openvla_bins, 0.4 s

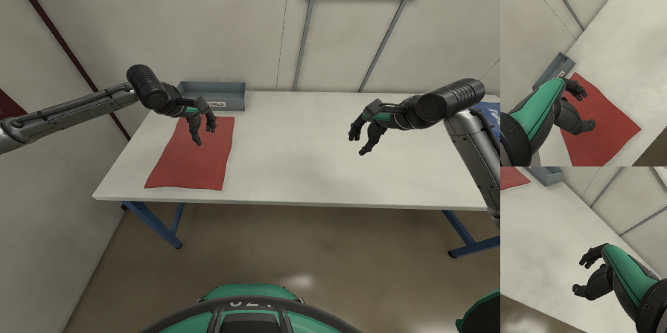R 314 -66 510, 1 64 77, 0 -77 64, 44, tips 15 17 125, 23 76 125, 6 76 125, -10 40 66, -21 39 59. L -140 -97 543, 0 63 78, -37 72 -59, 50, tips 15 -14 125, 24 -80 125, 6 -79 125, -10 -40 66, -21 -39 60. Base. Head 0 46. Camera 1340, 0 -64 -77

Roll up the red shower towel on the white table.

128 128 128 128 128 128 116 128 128 128 128 128 128 128 128 128 128 128 128 128 128 128 128 128 128 128 128 128 134 128 128 128 128 128 128 128 128 128 128 128 128 128 128 128 125 196 125 128 128
